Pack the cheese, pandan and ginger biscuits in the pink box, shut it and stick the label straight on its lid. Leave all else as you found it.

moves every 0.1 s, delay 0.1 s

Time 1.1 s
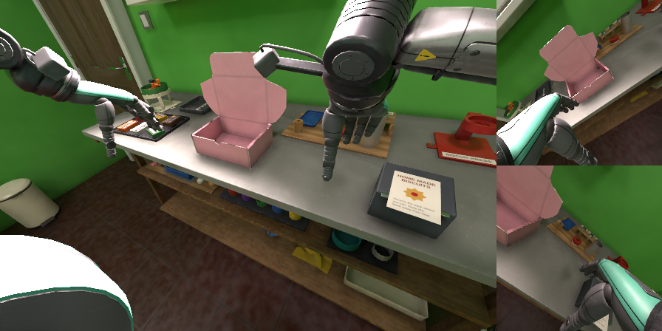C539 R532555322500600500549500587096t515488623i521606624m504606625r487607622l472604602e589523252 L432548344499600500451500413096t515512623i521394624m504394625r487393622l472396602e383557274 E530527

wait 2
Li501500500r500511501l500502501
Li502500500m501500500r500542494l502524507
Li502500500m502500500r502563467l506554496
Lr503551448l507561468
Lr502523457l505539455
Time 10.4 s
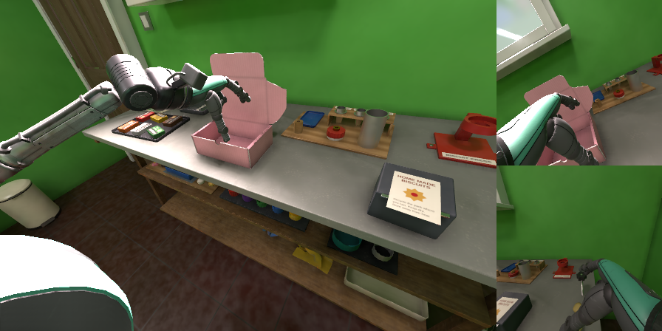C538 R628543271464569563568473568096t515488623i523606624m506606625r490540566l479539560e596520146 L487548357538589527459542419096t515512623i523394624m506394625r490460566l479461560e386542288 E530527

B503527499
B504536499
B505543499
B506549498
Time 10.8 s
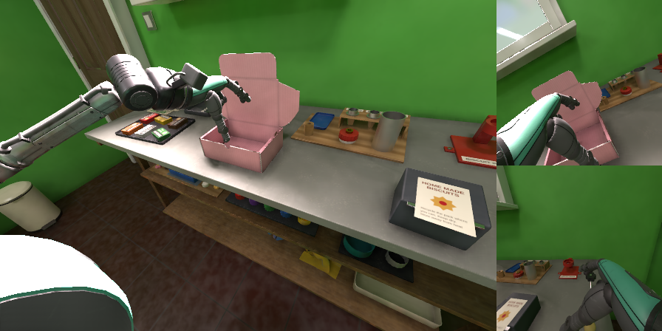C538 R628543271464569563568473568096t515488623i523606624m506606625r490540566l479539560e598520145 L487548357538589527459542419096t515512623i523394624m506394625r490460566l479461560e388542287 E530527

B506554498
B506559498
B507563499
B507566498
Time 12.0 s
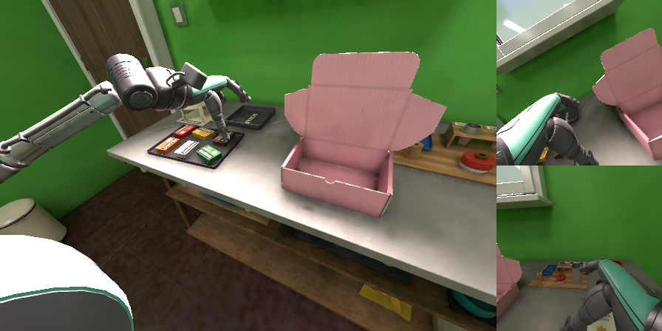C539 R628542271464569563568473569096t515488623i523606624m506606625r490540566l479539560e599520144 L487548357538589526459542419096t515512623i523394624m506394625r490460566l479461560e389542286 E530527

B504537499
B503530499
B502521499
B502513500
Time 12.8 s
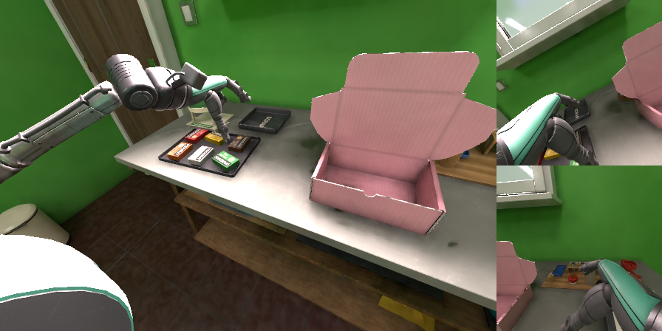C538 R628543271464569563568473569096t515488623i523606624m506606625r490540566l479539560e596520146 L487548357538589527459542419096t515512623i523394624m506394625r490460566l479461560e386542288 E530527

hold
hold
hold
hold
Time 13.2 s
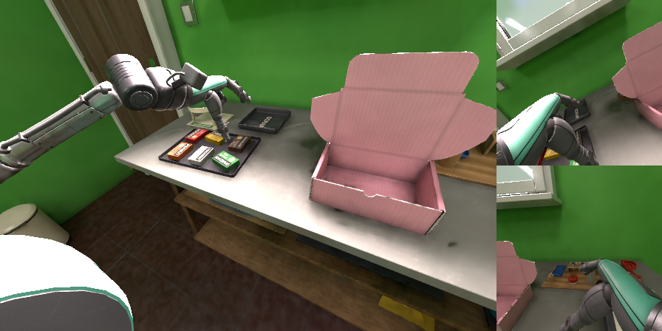C539 R628542271464569563568473569096t515488623i523606624m506606625r490540566l479539560e597520146 L487548357538589527459542419096t515512623i523394624m506394625r490460566l479461560e386542288 E530527

E496503
E477515
E450533
E427548
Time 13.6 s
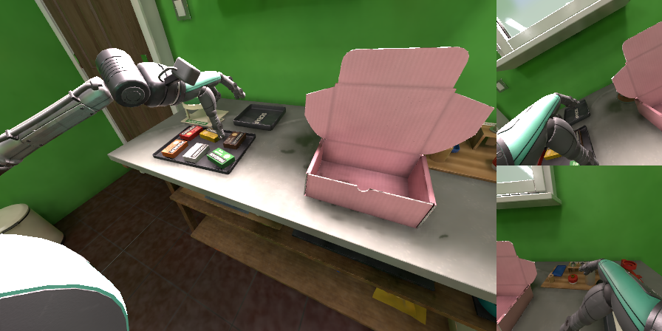C541 R626542277461569561564473571096t515488623i523606624m506606625r490540566l479539560e600520150 L482547357537589528463542417096t515512623i523394624m506394625r490460566l479461560e384542283 E528529

E424550
E444537
hold
hold
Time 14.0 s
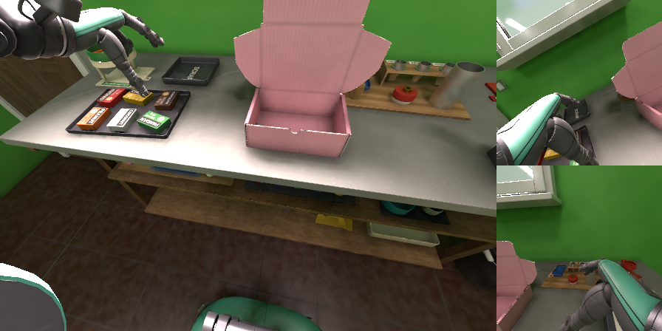C553 R608538312446569548542473586096t515488623i523606624m506606625r490540566l479539560e618515183 L447543349528589537487542410096t515512623i523394624m506394625r490460566l479461560e373537251 E511540

hold
hold
hold
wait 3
Le502506503
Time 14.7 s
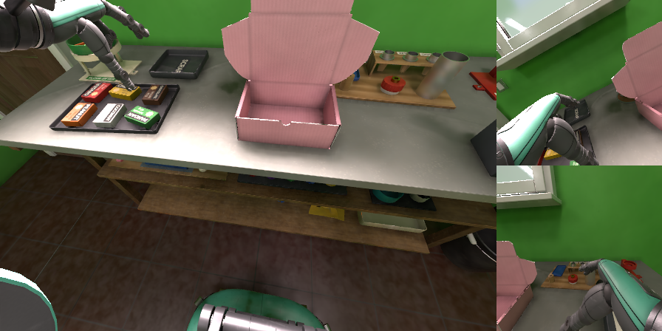C554 R606537315445569547540473587096t515488623i523606624m506606625r490540566l479539560e619515186 L444543348527589538490542410096t515512623i523394624m506394625r490460566l479461560e372537248 E510541

Le501510502
Le503512505
Le503512505
L501501500e503515505
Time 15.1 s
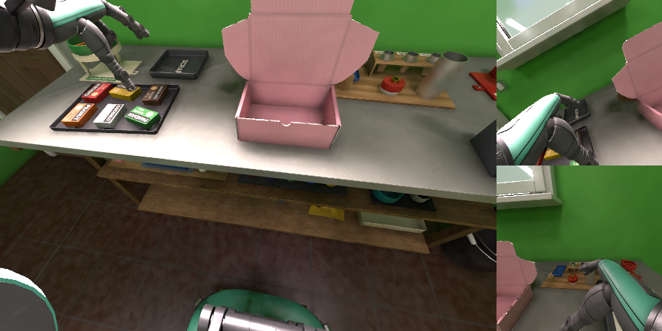C554 R606537315445569547540473587096t515488623i523606624m506606625r490540566l479539560e619515186 L444543348527589538490542410096t515512623i523394624m506394625r490460566l479461560e373541249 E510541

Le505517507
Le506521507
L500500499e509526509
Le512530511
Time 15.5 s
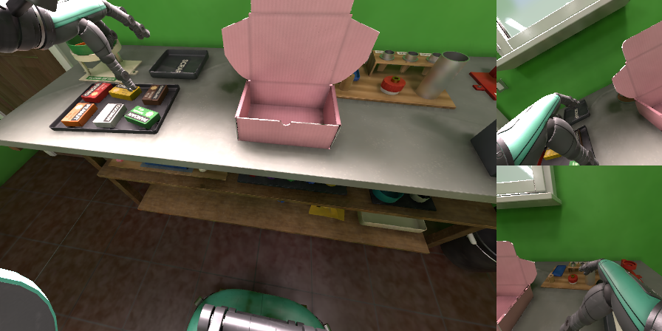C554 R606537315445569547540473587096t515488623i523606624m506606625r490540566l479539560e619515186 L444543348526588538490542410096t515512623i523394624m506394625r490460566l479461560e375548252 E510541

L501500500500501500500e516532514
Le519533515
L501500500e516525512
Le508511506
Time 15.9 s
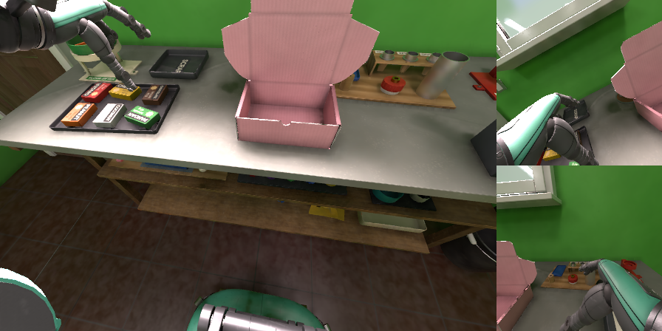C554 R606537315445569547540473588096t515488623i523606624m506606625r490540566l479539560e619515186 L444543348527588538490542410096t515512623i523394624m506394625r490460566l479461560e381561257 E510541

hold
hold
hold
L490504510498501502500t500499500i500503501m500501500
L478508522495502504500t500494501i500510501m500507500
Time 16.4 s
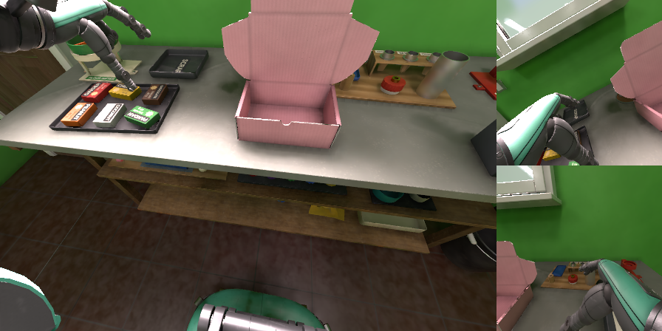C554 R606537315445569547540473587096t515488623i523606624m506606625r490540566l479539560e619515186 L444543348527588538490542410096t515512623i523394624m506394625r490460566l479461560e383564259 E510541

L468511531494503505500t500488501i500515501m500512500
L463513535493503506500t500486501i501512500m500512500
L461514537493503506500t500488500i501504500m500512500
L461514538493503506500t500495500i500504500m500505500
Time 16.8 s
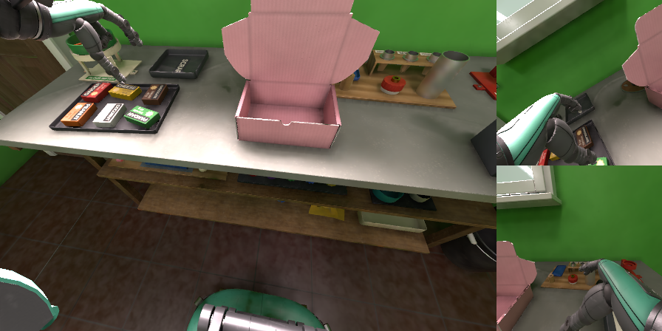C554 R606537315445569547540473587096t515488623i523606624m506606625r490540566l479539560e619515186 L432548359521593529483533407079t515501624i523409626m506405625r490460566l479461560e382558262 E510541

L461514539493503507500t500497500m500505500
L461514539493504507500t500494500m500501500l500500499
L461515538493504507500t500498500m500502500l500500499
L462517537493503507500l500500501
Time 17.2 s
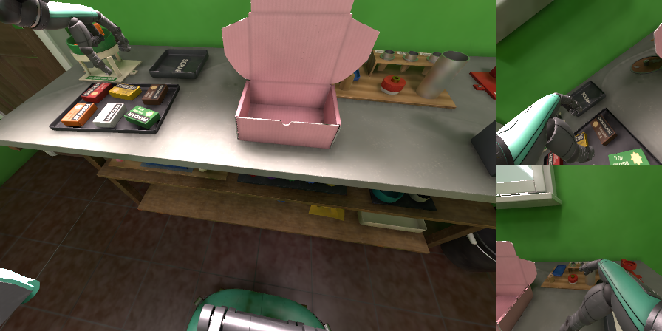C554 R606537315445569547540473587096t515488623i523606624m506606625r490540566l479539560e619515186 L414554375514598517476520405067t515494624i523413626m506412625r490460566l479461560e386553273 E510541

L467524534493503508500t500502500l500500501
L473532528492504508500
L484534517493504507500
L494530508496502506500
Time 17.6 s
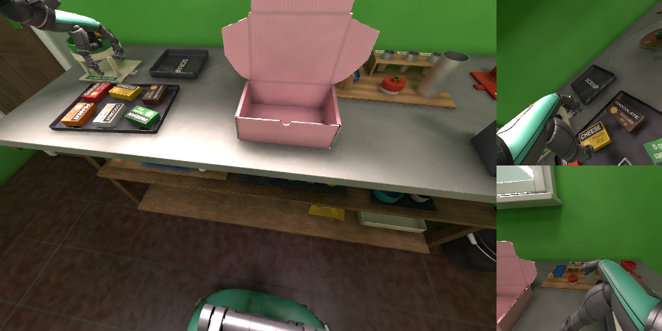C554 R606537315445569547540473587096t515488623i523606624m506606625r490540566l479539560e619515186 L399564389505600505469506405066t515493624i523413626m506413625r490460566l478461560e397548288 E510541

L499518502498501504500
L500506500
hold
hold
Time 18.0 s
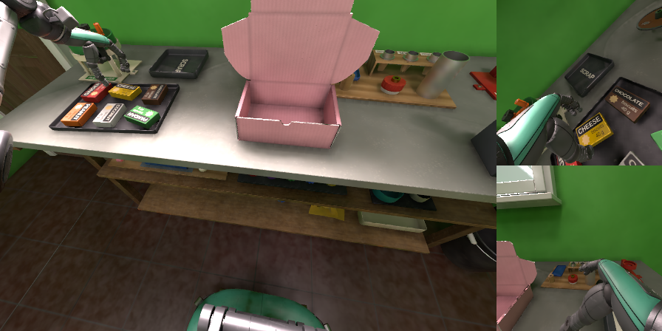C554 R606537315445569547540473587096t515488623i523606624m506606625r490540566l479539560e619515186 L397573391500600500467500406066t515493624i523413626m506413625r490460566l478461560e400548290 E510541

L506508497
L511516494
L510522494
L506523496
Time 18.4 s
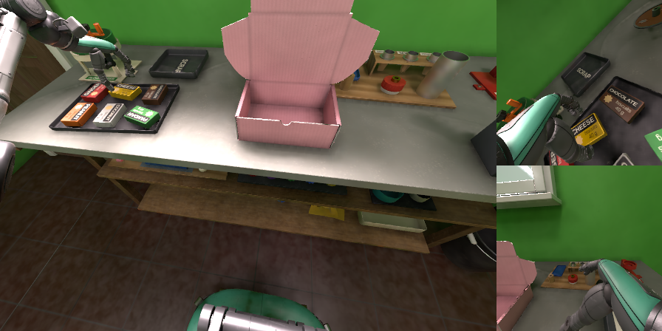C554 R606537315445569547540473588096t515488623i523606624m506606625r490540566l479539560e619515186 L400577390499600500467500406066t515493624i523413626m506413625r490460566l478461560e399551288 E510541

L503520498
L501515499
L500508499
hold
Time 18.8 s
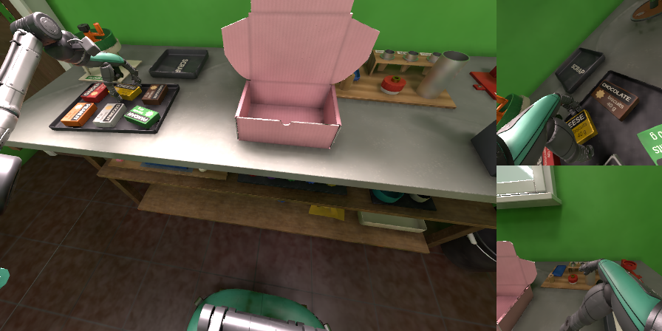C554 R606537315445569547540473588096t515488623i523606624m506606625r490540566l479539560e619515186 L402585389500600500467500406066t515493624i523413626m506413625r490460566l478461560e398555286 E510541

L500499500
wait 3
Lt500495500i500504500m500505500
hold
Lt500495500i500504500m500505500
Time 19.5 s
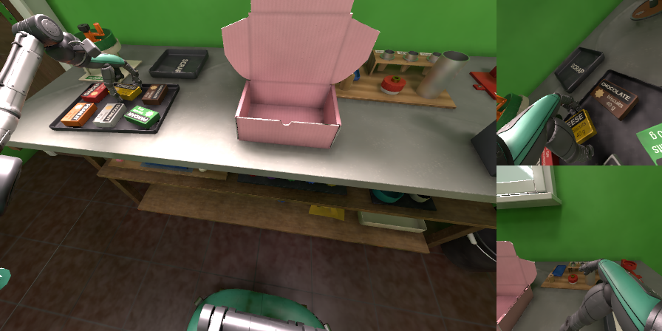C554 R606537315445569547540473587096t515488623i523606624m506606625r490540566l479539560e619515186 L402585389500600500467500406064t515493624i523414626m506414625r490460566l478461560e398555286 E510541

Lt500496500i500505500m500505500
Lt500496500i500505500m500505500
Lt500496500i500505500m501505500
Lt500496500i500505500m501505500
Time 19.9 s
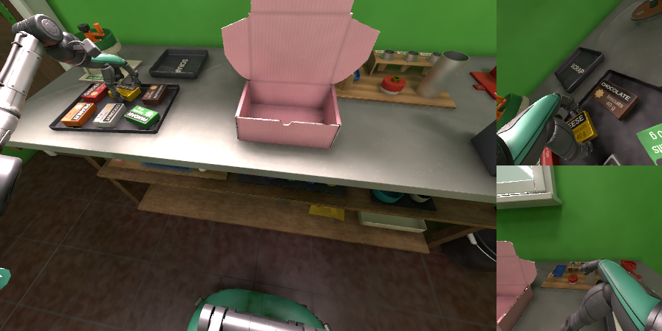C554 R606537315445569547540473587096t515488623i523606624m506606625r490540566l479539560e619515186 L402585389500600500467500406052t515487624i523420626m506420625r490460566l478461560e398555286 E510541

Lt500501500i500505500m501500500
Lt500497500i500501500m500501500
Lt500492499i500501499m499503499r500499498l501500498
Lt501486498i500503499m499506498r500500497l501500497
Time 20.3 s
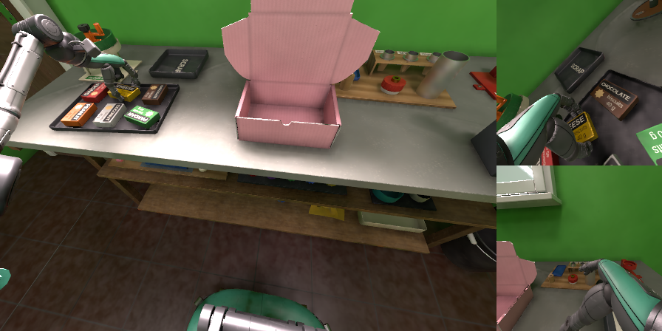C554 R606537315445569547540473587096t515488623i523606624m506606625r490540566l479539560e619515186 L402585389500600500467500406050t515488625i524423626m507422626r490460566l478461560e398555286 E510541

Li500505499
L500493500501500500500i499507500m500507499r500500497l501500497
L500482500503500499500m500507499r500500497
L503470497505500499500t500489499l501500498
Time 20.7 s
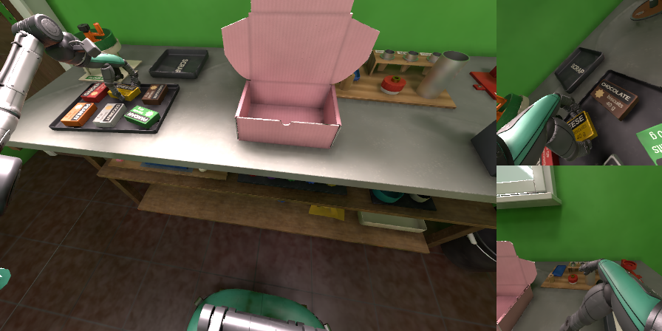C554 R606537315445569547540473588096t515488623i523606624m506606625r490540566l479539560e619515186 L402584389500600501467501406047t515484624i524423625m506423625r490460563l479461557e398555286 E510541

L509462493507499499500i500506499r500500497l500500498
L519461488509499498500
L531467482509499498500r500499497l500500498
L540474478508499498500
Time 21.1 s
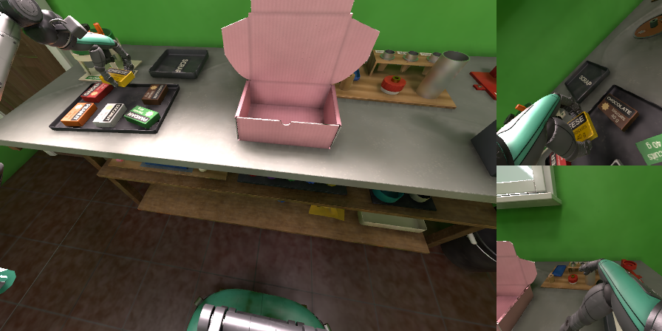C554 R606537315445569547540473588096t515488623i523606624m506606625r490540566l479539560e619515186 L406570386501599511468511406047t515485624i524424625m506423625r490460559l479461554e394555282 E510541

L544479477507499498500r500499498l500499498e487503482
L546485476505498498500
L547491475
L548495475499499499500r500499499l500499499
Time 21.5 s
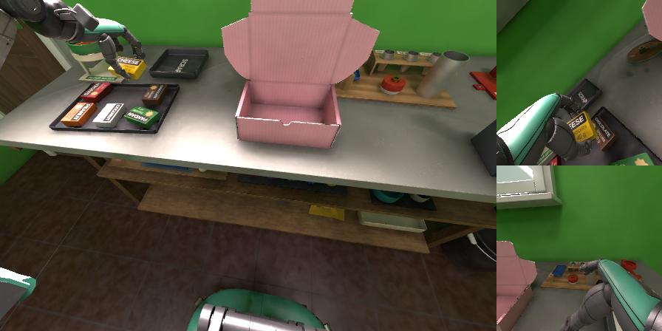C554 R606537315445569547540473588096t515488623i523606624m506606625r490540566l479539560e619515186 L424561377503598522470522407047t515485624i524424625m506423625r490459557l478460552e388556274 E510541

L548498476497499500500
L548498476497498500500
L548499476497498500500r499498499l500499500
L548500477497499500500
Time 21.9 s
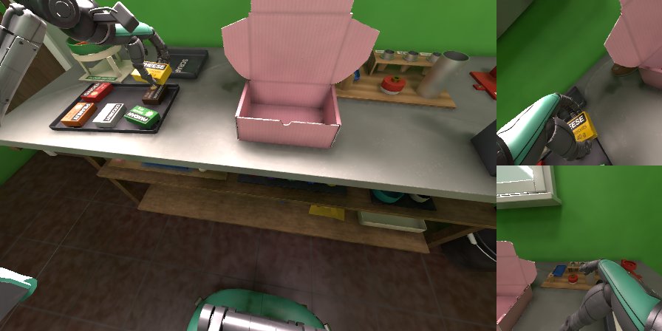C554 R606537315445569547540473588096t515488623i523606624m506606625r490540566l479539560e619515186 L444559366503598520473520406047t515485624i524424625m506423625r490458556l478459551e391559276 E510541

L548500478497499500500
L550499480497499500500
L551499483496498500500
L552500487496498500500
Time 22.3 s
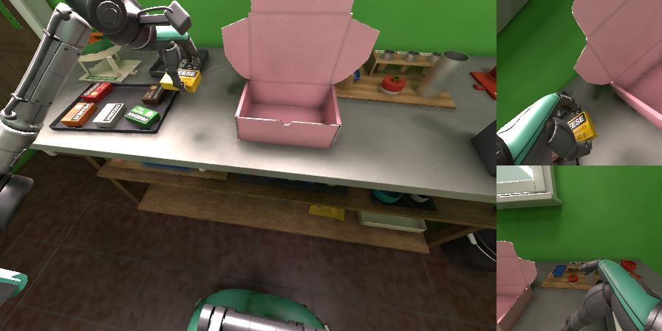C554 R606537315445569547540473587096t515488623i523606624m506606625r490540566l479539560e619515186 L462559358503599517475517405047t515485624i524424625m506423625r490457556l478458551e400562284 E510541

L553501490497499500500
L553501492497499501500
L553500494497498501500
L553500495497498500500e544492519
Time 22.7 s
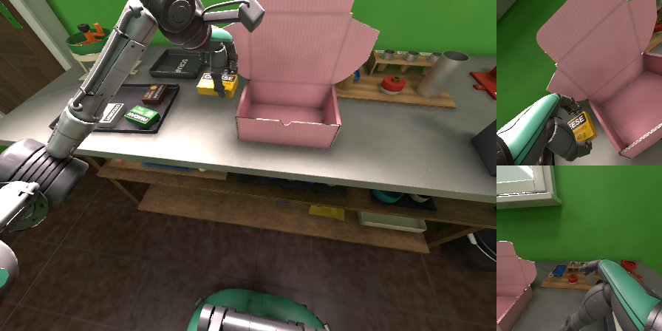C554 R606537315445569547540473587096t515488623i523606624m506606625r490540566l479539560e619515186 L487560352502599511477511403047t515485624i524424625m506423625r490457556l478458551e417563294 E510541

L553501495497499500500
L552501495497499500500
L553500495497498500500
L553500495497498500500e543483508
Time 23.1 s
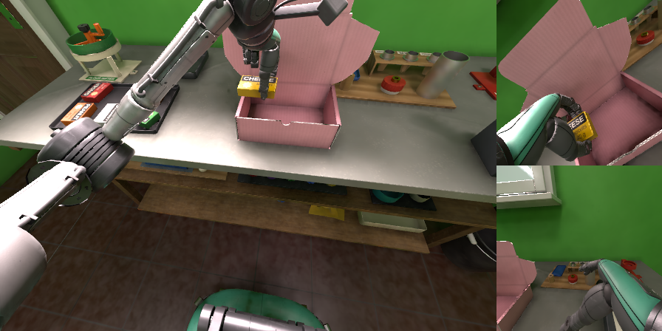C554 R606537315445569547540473587096t515488623i523606624m506606625r490540566l479539560e619515186 L510560350501600506480506402047t515485624i524424625m506423625r490457556l478458551e436559301 E510541

L553500495497498500500e537472508
L545502496498498500500e528470507
L532507498499499500500e518478504
L518508499e509489502
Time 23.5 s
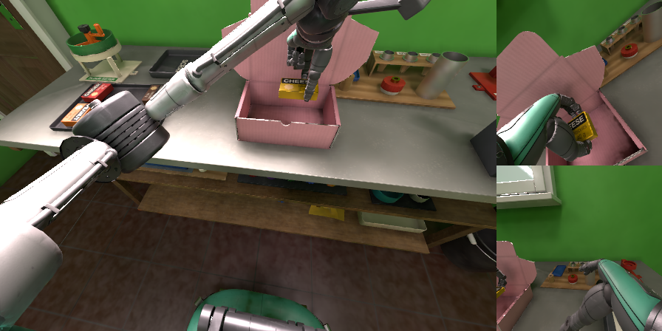C554 R606537315445569547540473587096t515488623i523606624m506606625r490540566l479539560e619515186 L532561348500600501483501402047t515485624i524424625m506423625r490457556l478458551e452550304 E510541

L507504500e503496500
Le500499500
hold
hold
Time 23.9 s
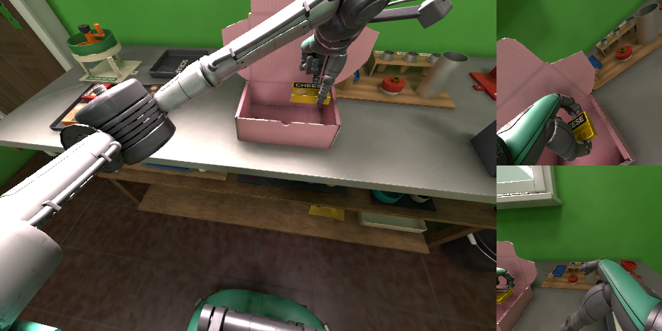C554 R606537315445569547540473587096t515488623i523606624m506606625r490540566l479539560e619515186 L537564348500600501483501401047t515485624i524424625m506423625r490457556l478458551e455547305 E510541

L500510500
L501521499499500499500
L502531499
L502535499
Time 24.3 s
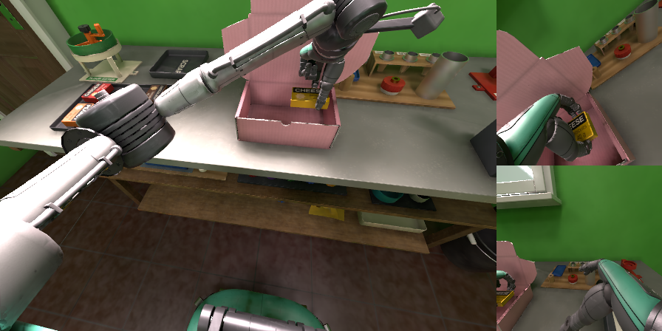C554 R606538315445569547540473587096t515488623i523606624m506606625r490540566l479539560e619515186 L537568347501600500483500402047t515485624i524424625m506423625r490457556l478458551e454549304 E510541

L501535499
L500530499
L499522499
L499513500
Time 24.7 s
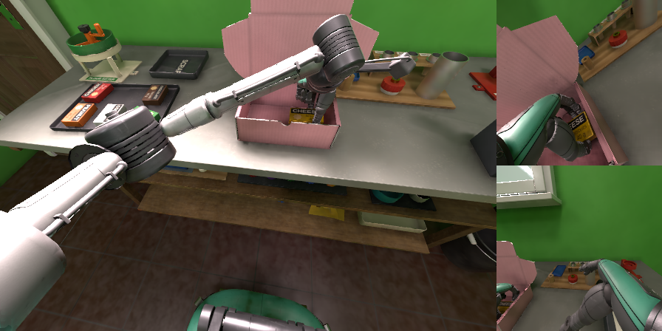C554 R606537315445569547540473587096t515488623i523606624m506606625r490540566l479539560e619515186 L538582347502600500483500402047t515485624i524424625m506423625r490457556l478458551e453556302 E510541

L500505500
hold
hold
Lt500494500i499503500m500503500
Lt500501500i500501500m500501500
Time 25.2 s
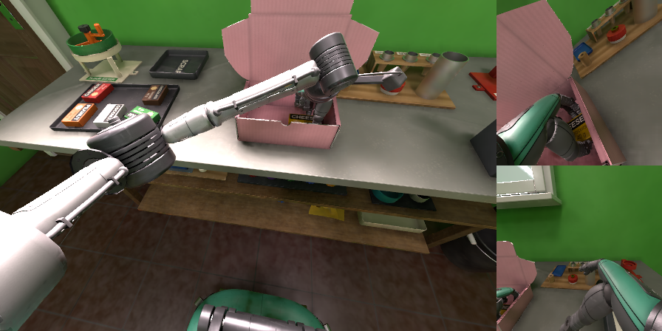C554 R606537315445569547540473587096t515488623i523606624m506606625r490540566l479539560e619515186 L538586347502600500483500401047t515485624i524424625m506423625r490457556l478458551e452558302 E510541

Li500499500m500499500
Lt500501500i500498500m500498500
Lt500501500i500497500m500497500
Lt500502500i500497500m500497500
Lt500507500i500492500m500492500r500502504l501502502
Lt500506500i500492500m500492500l500501503
Lr500502507l501502505
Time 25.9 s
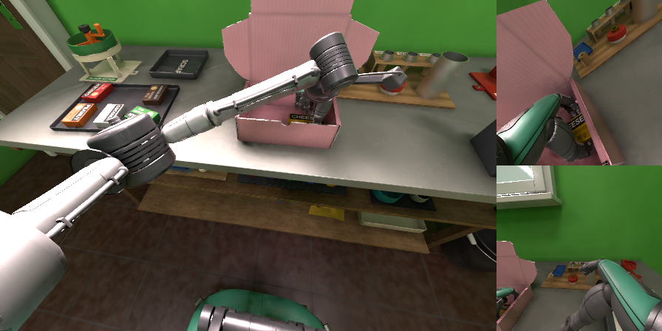C554 R606537315445569547540473587096t515488623i523606624m506606625r490540566l479539560e619515186 L538586347502600500483500402057t515490625i524418626m506418626r490457556l478459551e452558302 E510541

Lr500500504l500500504
L500493500r500500504
L500481499l500500502e501489504
L500467499r500500502e503482506
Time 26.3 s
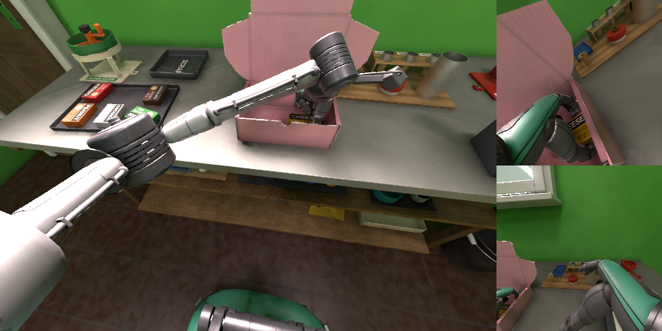C554 R606537315445569547540473587096t515488623i523606624m506606625r490540566l479539560e619515186 L538585347502600500483500401067t515494624i524413626m506412626r490459563l478460557e452558302 E510541

L498456499r500500502
L490456500500501500500l501500501
L476463502500502500500r500501501e479477508
L461475505500503500500r500501501l501500501e463482506
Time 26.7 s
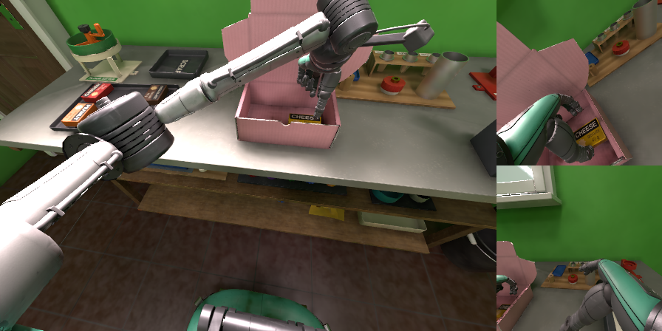C554 R606537315445569547540473587096t515488623i523606624m506606625r490540566l479539560e619515186 L536569347502600500482500402067t515494624i524413626m506412626r490459565l478460558e453550304 E510541

L451486506499504500500e455495501
L447495506499505500500l500501501e452505496
L446498506500505500500e451506492
L446497506500504500500
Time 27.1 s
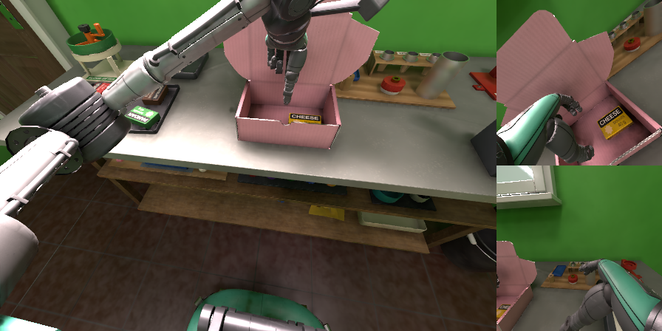C554 R606537315445569547540473588096t515488623i523606624m506606625r490540566l479539560e619515186 L517562349502600500477500403067t515494624i524413626m506412626r490460566l479461559e435547305 E510541

L446498505499504500500
L446498505499504501500
L446498506500504501500
L446498506500504500500
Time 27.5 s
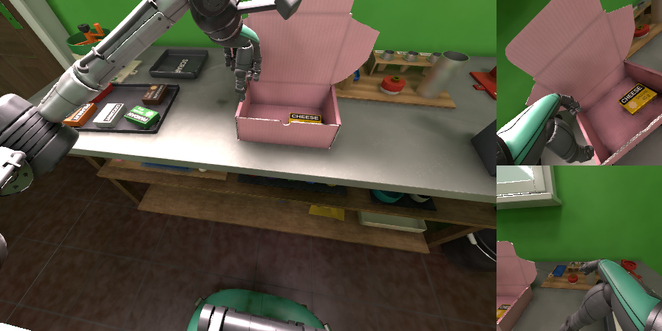C554 R606537315445569547540473587096t515488623i523606624m506606625r490540566l479539560e619515186 L494561351501600500471500404067t515494624i524413626m506412626r490460566l478461560e415548299 E510541

L446498506500505500500
L446498506500505500500
L447498506500504500500
L446500505500504500500
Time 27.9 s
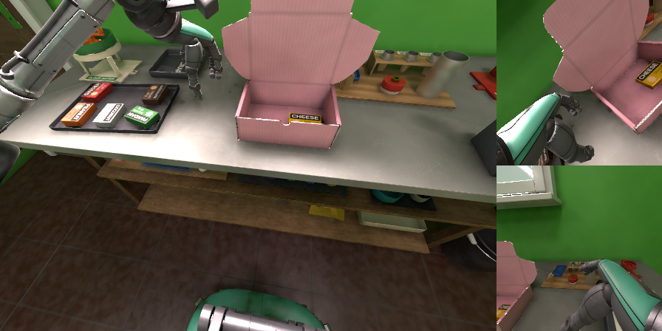C554 R606537315445569547540473588096t515488623i523606624m506606625r490540566l479539560e619515186 L471560354501600500464501407067t515494624i524413626m506412626r490460566l478461560e398548288 E510541

L446502505500504500500
L447506505500504500500
L448511505500504500500
L449517505500504500500
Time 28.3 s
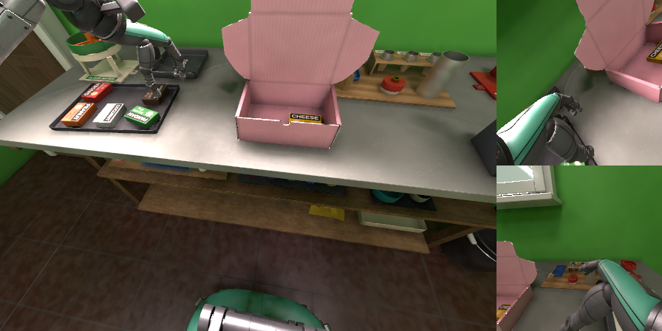C554 R606537315445569547540473587096t515488623i523606624m506606625r490540566l479539560e619515186 L448561356501600501458501409067t515494624i524413626m506412626r490460566l478461560e386545276 E510541

L451523504500504500500
L457523504500504500500
L466519503500503501500
L478512502500502501500
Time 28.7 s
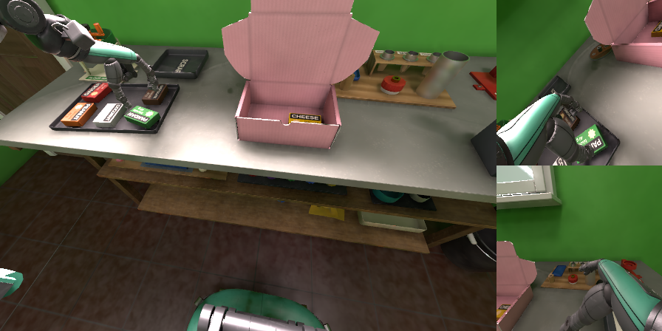C554 R606537315445569547540473587096t515488623i523606624m506606625r490540566l479539560e619515186 L428570358501600500452501412067t515494624i524413626m506412626r490460566l478461560e378541265 E510541

L491506500
hold
hold
hold
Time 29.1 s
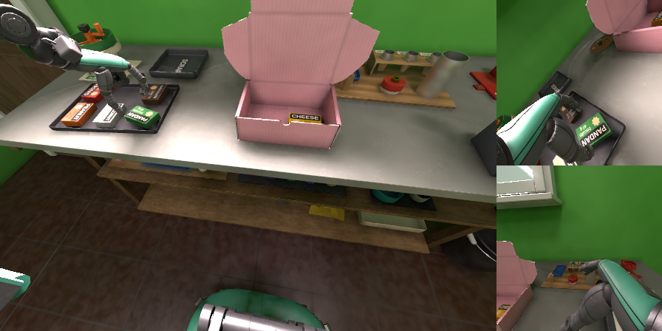C554 R606537315445569547540473587096t515488623i523606624m506606625r490540566l479539560e619515186 L422573359500600500451500413067t515494624i524413626m506412626r490460566l478461560e377540262 E510541

hold
L501507501
L501514501
L500521501500499500500
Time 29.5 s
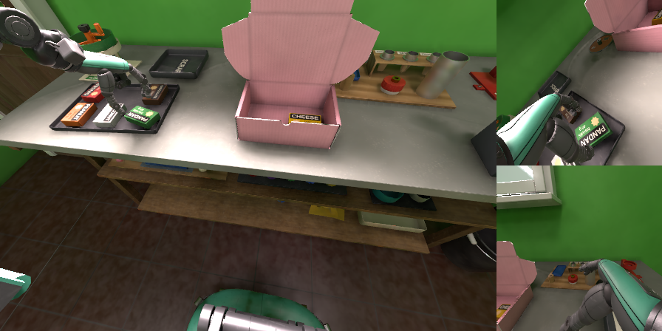C554 R606537315445569547540473587096t515488623i523606624m506606625r490540566l479539560e619515186 L423575359500600500451500413067t515494624i524413626m506412626r490460566l478461560e377540262 E510541

L500524502
L500521502500499500500
L501516501
L500508500
